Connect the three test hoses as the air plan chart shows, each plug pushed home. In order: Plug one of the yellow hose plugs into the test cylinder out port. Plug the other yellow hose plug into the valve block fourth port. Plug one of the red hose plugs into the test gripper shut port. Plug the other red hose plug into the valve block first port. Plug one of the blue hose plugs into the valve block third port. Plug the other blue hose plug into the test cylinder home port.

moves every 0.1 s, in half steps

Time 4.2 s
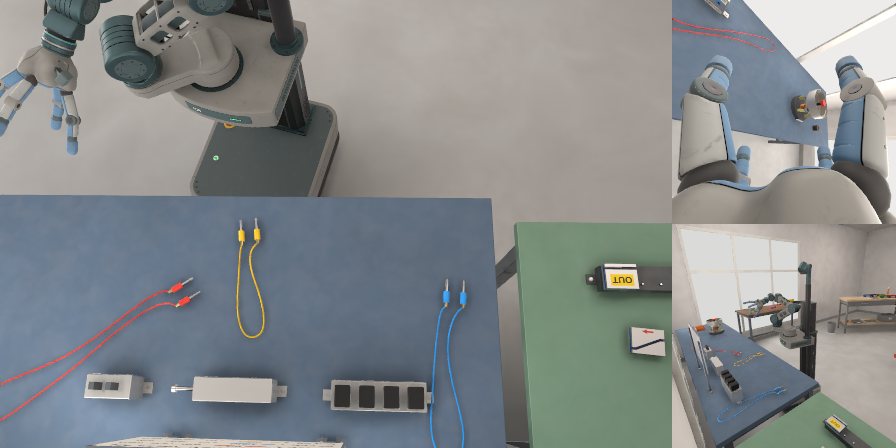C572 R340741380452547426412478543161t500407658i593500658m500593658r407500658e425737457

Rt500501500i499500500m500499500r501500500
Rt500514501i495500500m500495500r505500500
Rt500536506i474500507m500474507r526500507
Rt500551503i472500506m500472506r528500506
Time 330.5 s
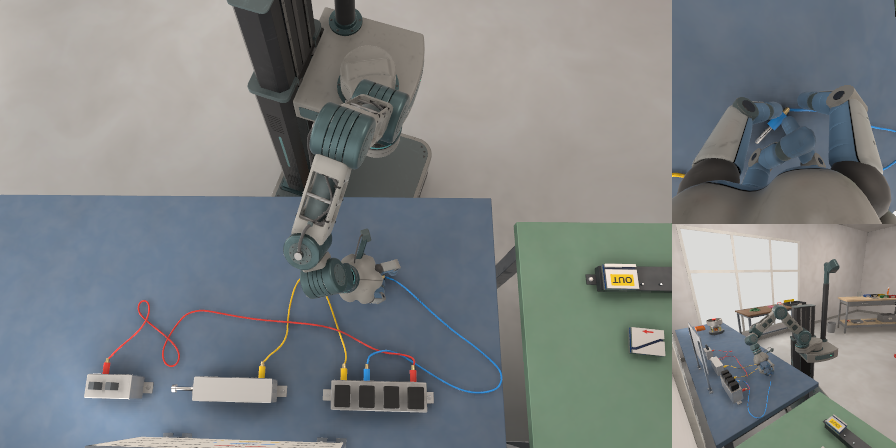C572 R512818316542589518538500408008t500483658i538500657m500510656r524500599e496720359

hold
Rt500497500m500502500
Rt500497500m500502500
Rt500497500m500502500
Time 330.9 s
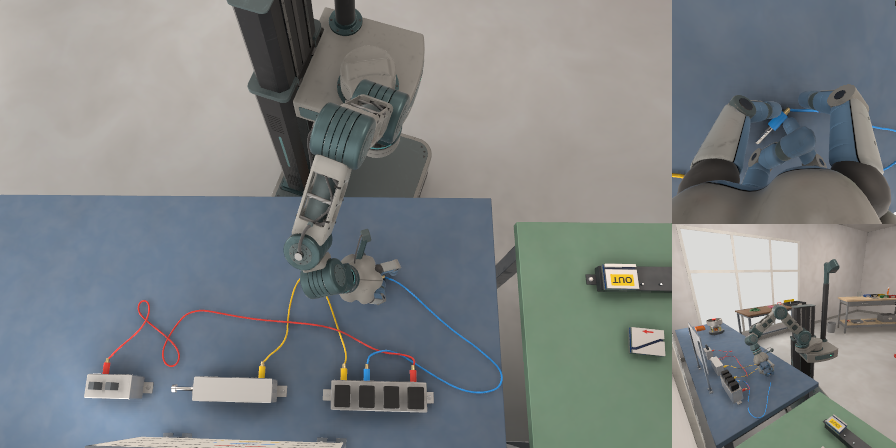C572 R512819316542589518538500408011t500482657i539500658m500512656r524500599e496720359

Rt500497500m500502500
Rt500496501m500502500
Rt500494502m500502500
Rt500492503m500502500
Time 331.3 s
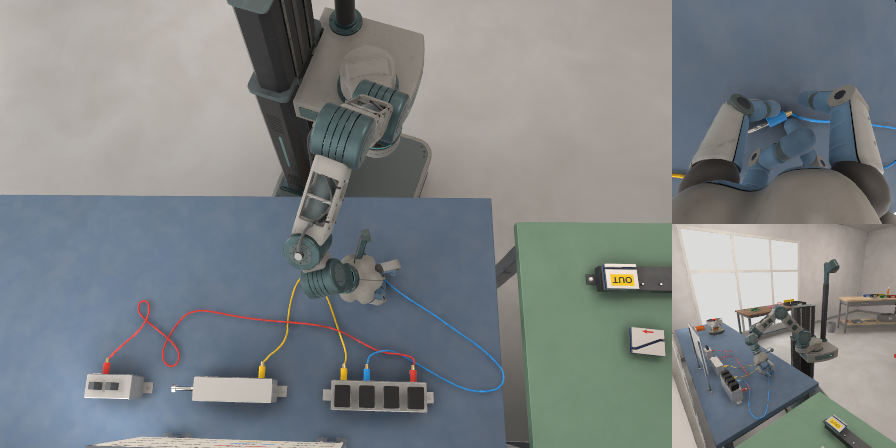C572 R512819316542589518538500408016t500479657i539500658m500514656r524500599e496720359

Rm500502500
Rm500502500
R497498501t500495503m500504500
R489478498
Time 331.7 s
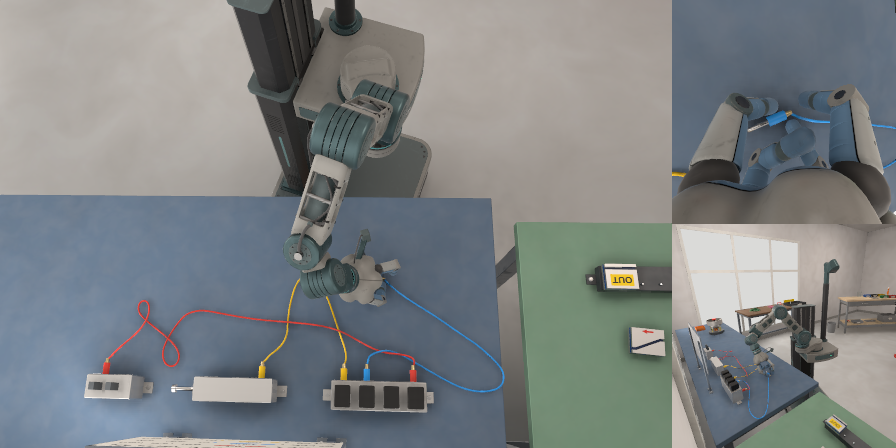C572 R511818316542589518538501408024t500474660i539500658m500517656r524500599e496720359

R478454493t500498502
R471432490498506499500t500504499
R471428490498512499500t500506497m500501501
R482448495499524497500t500505497
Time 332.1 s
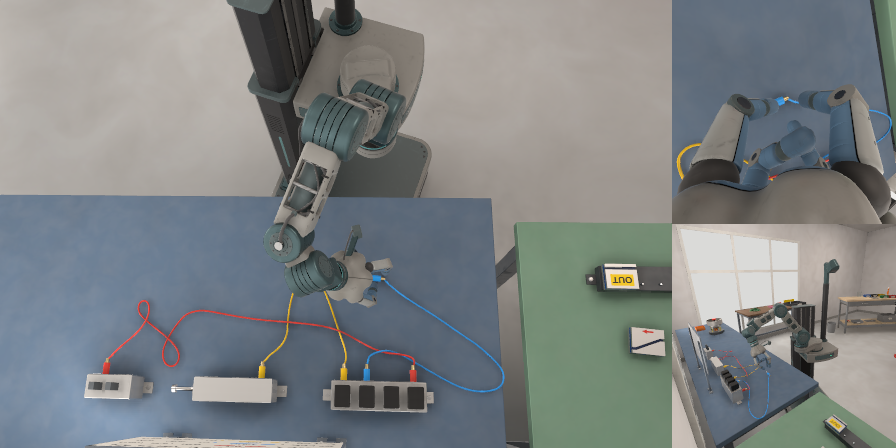C572 R506805314543589514532499405023t500478659i539500658m500519656r524500599e492718362

R494476498501534496500t500503498
R503494502501538496500m500500501
R507500504501538496500m500500501
R508500506501538496500
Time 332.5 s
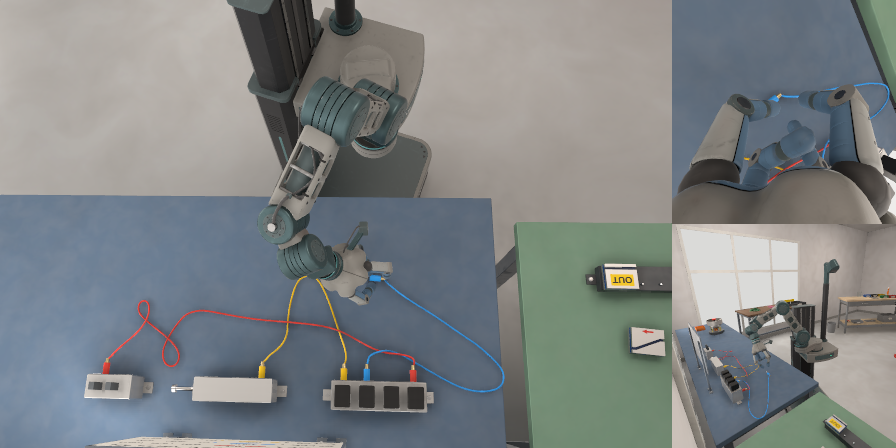C572 R507803314548588502505499400021t500480658i539500658m500520657r524500599e493714368

R507500504498538496500
R507502504498540496500
R509502504499540497500
R508502503499538497500
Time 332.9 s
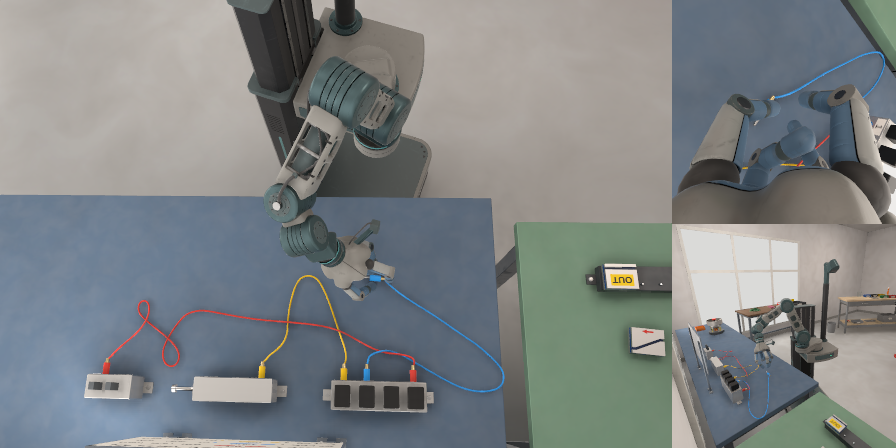C572 R508803314549587488479499402021t500480658i539500658m500520658r524500599e497710375

R507500504499538497500
R508500506499538497500
R508502506499538497500
R509502504499538497500
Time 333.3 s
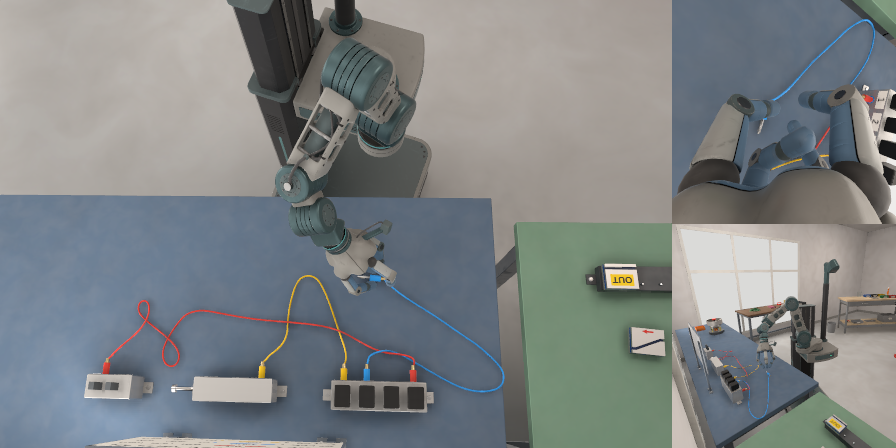C572 R510804315546585474453499412021t500480658i539500658m500520658r524500599e502707381

R508502503499540497500
R509500504498540496500
R509500504498538496500
R511500505498538499500
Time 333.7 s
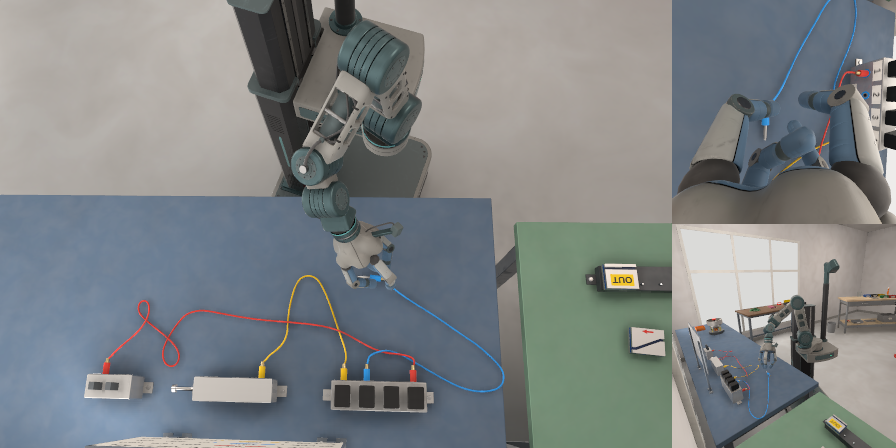C572 R511804315537584460427500432021t500480658i539500658m500520658r524500599e509705388

R509502504498538499500
R511502502497538501500
R511502502496538499500e555498530
R512502503496540499500e560500529
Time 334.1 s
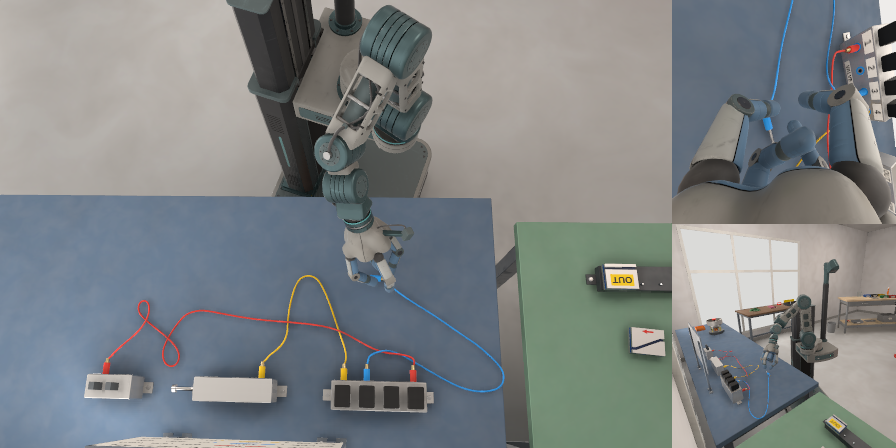C572 R513804315526582450412499452021t500480658i539500658m500520658r524500599e519704395

R514502505497540501500e557500529
R511500502497538501500e553500529
R511502502497538501500e550502529
R512502503497540501500e547502527
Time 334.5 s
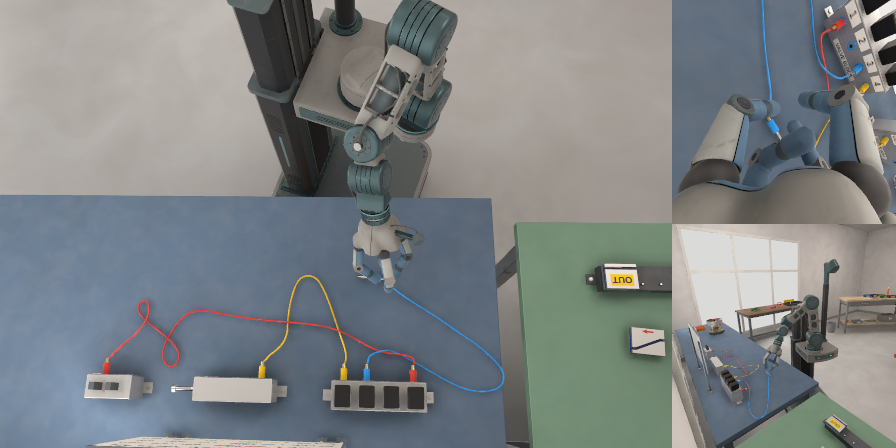C572 R515805316509581442401499483021t500480658i539500658m500520658r524500599e531705400

R511500502497540501500e544502528
R511500502496538499500e539506524
R512502501497538501500
R513502502496540502500
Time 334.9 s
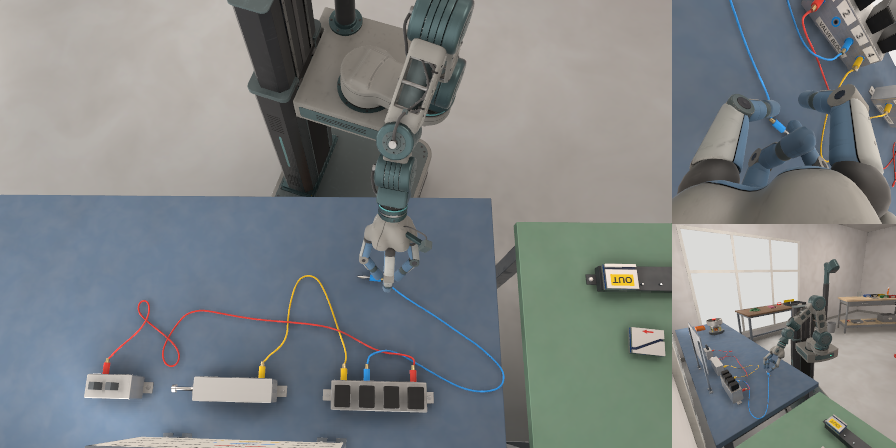C572 R517805316495580440400500508021t500480658i539500658m500520658r524500599e539705405

R512502501496540502500
R512500501497540501500
R512500501497540501500
R512502501496540502500
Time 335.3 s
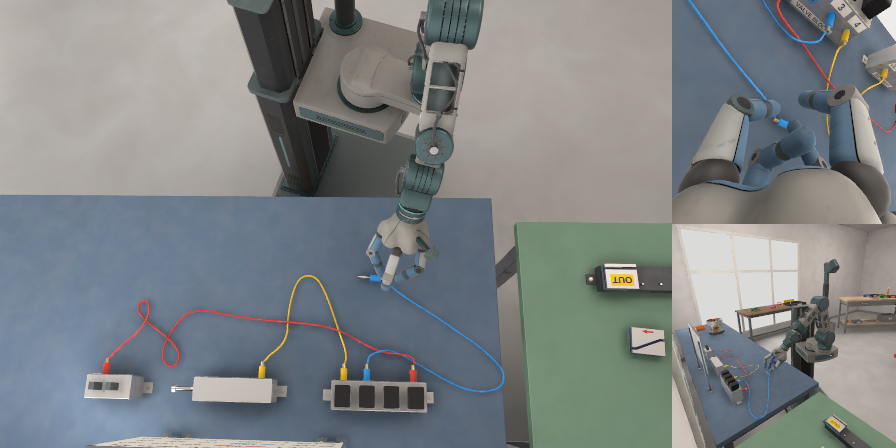C572 R519805316477578442407500537021t500480658i539500658m500520658r524500599e545706406

R511502498498538503500
R511502498498538503500
R511502498498540503500
R513502499498540503500
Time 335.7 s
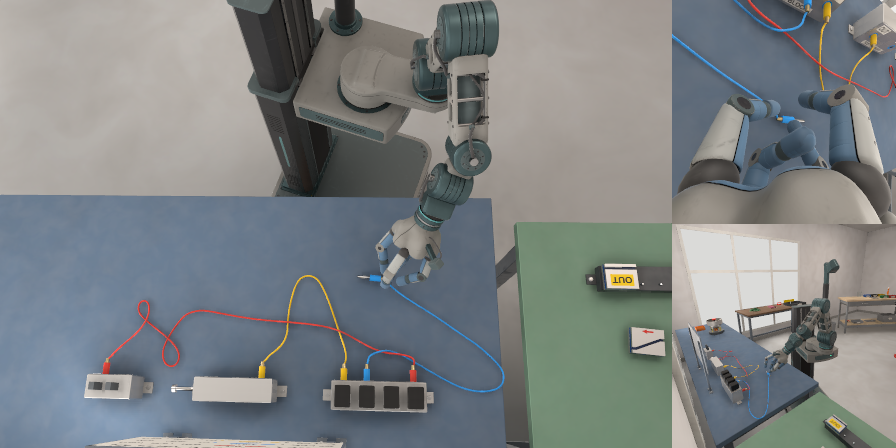C572 R521805316460577450421500561021t500480658i539500658m500520658r524500599e551709402

R511502498499540504500
R508502498499540504500
R509502497498538503500
R511502498498538503500
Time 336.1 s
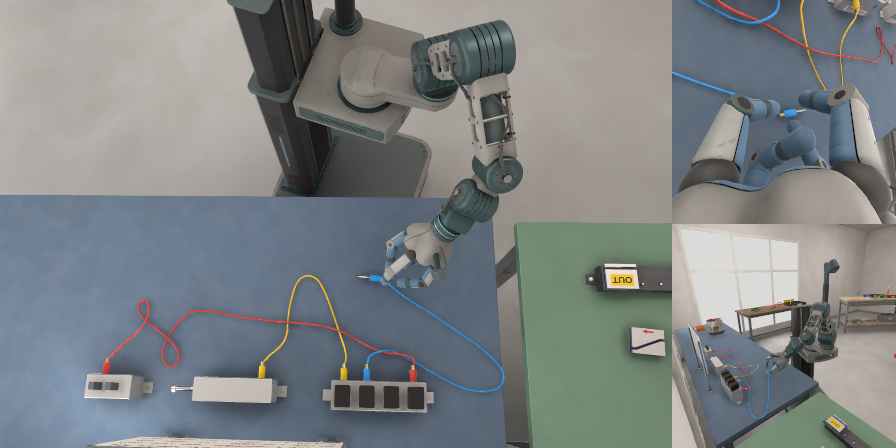C572 R523806316444575464445499584021t500480658i539500658m500520658r524500599e557714394

R511502498499538504500
R509504497499540504500
R507502497498540503500
R508502498498538503500
